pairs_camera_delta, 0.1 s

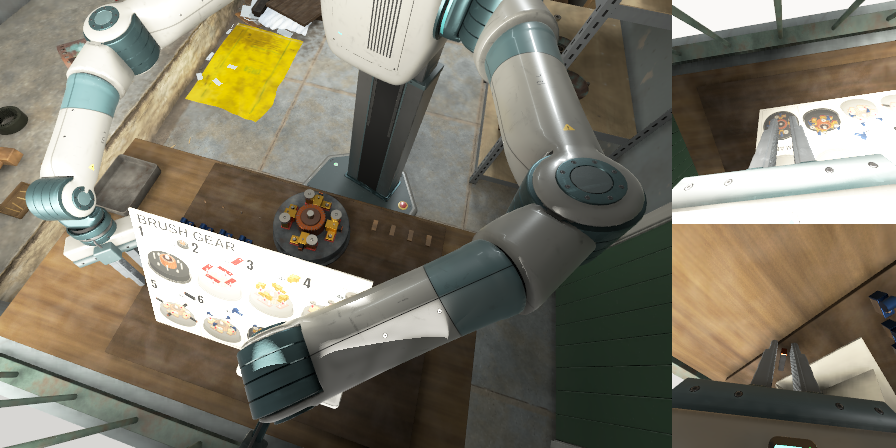R -435 121 724, 8 63 77, 91 -37 20, 23. L -58 247 524, -3 43 90, -96 -28 10, 20. Base. Camera 746, 3 -43 -90

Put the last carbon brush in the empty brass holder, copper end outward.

R: position x=+0 y=+0 z=+1 grip=-23 | L: position x=+0 y=+0 z=+0
